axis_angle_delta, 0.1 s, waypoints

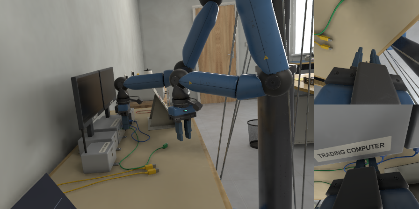R 550 -222 52, 0 0 -100, 0 -100 0, 16. L 268 105 89, -1 -3 -100, -89 -45 2, 26. Base. Camera 309 1036 411, 5 -98 -20, -100 -4 -9

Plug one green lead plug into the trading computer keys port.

right position: -0.1 0.0 0.1; rotation: -0.38 0.91 -0.18 0.5; gripper: 2.6
left position: 1.8 -3.7 -0.1; rotation: 0.03 0.01 -1.00 14.9
base: 0.0 0.0 0.0
